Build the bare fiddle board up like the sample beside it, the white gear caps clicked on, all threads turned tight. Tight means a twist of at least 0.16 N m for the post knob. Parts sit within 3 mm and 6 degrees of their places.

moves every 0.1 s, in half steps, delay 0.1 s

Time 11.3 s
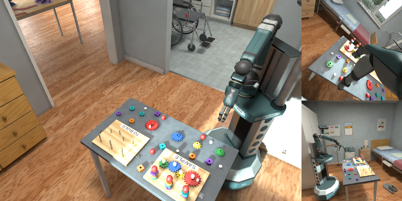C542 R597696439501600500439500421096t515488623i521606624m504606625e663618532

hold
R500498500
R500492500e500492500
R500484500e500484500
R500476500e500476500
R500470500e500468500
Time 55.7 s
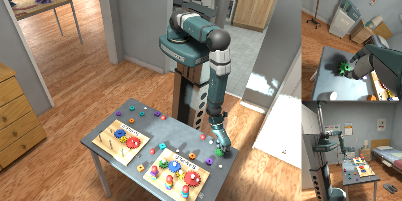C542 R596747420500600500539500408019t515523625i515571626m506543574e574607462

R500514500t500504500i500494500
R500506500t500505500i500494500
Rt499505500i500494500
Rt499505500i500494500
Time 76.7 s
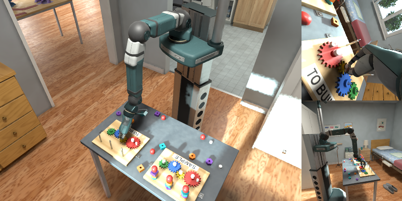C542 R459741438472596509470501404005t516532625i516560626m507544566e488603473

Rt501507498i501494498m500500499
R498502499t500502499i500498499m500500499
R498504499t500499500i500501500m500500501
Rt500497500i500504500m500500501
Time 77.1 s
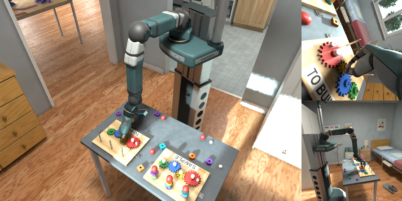C542 R459741438472596509470501404005t516532625i516560626m507544565e488603473

R500500500t500495500i500506500
R500486500t500484500i500516500m500500502
R504472500t500488500i500513500
R520470500498498499500t500493500i500508500m500500502
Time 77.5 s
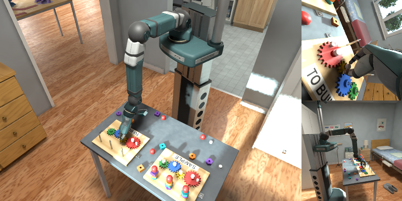C542 R459741438473596509470501404015t515525625i516568626m507544567e488602474

R539476500498496499500m500500506
R570488500499492497500
R594498499498488495500
R609506500498486495500
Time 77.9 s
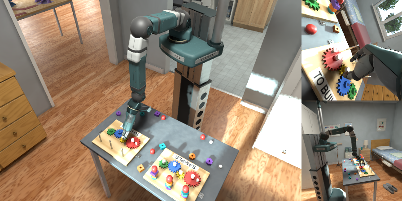C542 R467736438473596507474500404026t515518625i516576626m507543572e492597472

R616508498499484493500m500500501
R616508498497484492500
R616508498497486492500
R616508498498484490500
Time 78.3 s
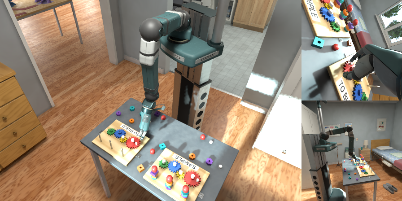C542 R490737438477597503484499401026t515518625i516576626m507544574e503597465

R619508497500484489500
R619506497500484489500
R617506496498482490500
R618508499498482490500
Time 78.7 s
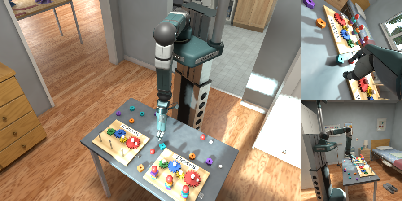C542 R514739438483599500495499400026t515518625i516576626m507544574e518598459

R618508499500482489500
R619508497502480490500
R619506497502480490500
R619506497502480490500
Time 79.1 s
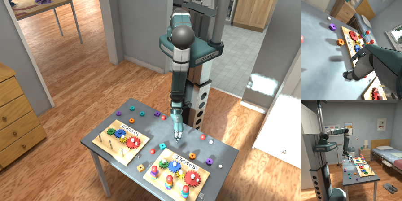C542 R538740437490599498509499400026t515518625i516576626m507544574e537600456

R618506499501480492500
R620508500501478492500
R620508500501478492500
R614506499502480494500
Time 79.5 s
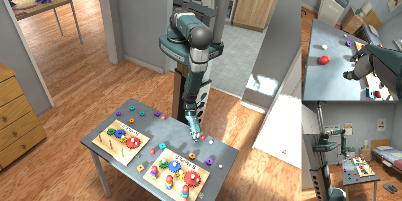C542 R562742437496600499524500403026t515518625i516576626m507544574e556601457

R603504499502482494500
R581504500502486496500
R554502502501490498500
R528500501
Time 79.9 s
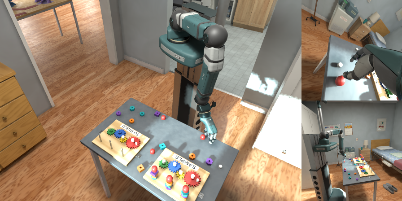C542 R583743437499600500536500407026t515518625i516576626m507544574e570602461

hold
hold
hold
hold
R498516495t500506500i500493500
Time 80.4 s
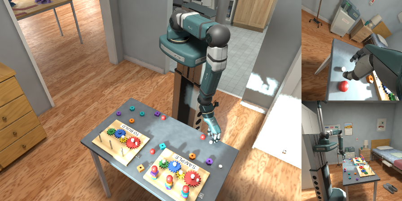C542 R586743437500600500538500408026t515518625i516576626m507544574e572602462

R498530490500502500500
R498536490t500506500i500493500
R498534495t500505499i500493499
R498528499t500505500i500493500
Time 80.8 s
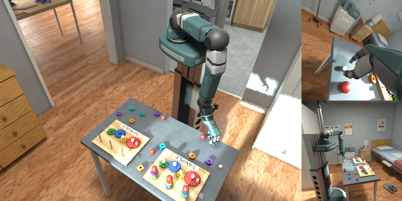C542 R586748436500600500538500407018t516523625i516569626m507544574e572607461

R500518500t500505500i500494500
R500508500i500495500
Rt499505500i500493500
Rt499505500
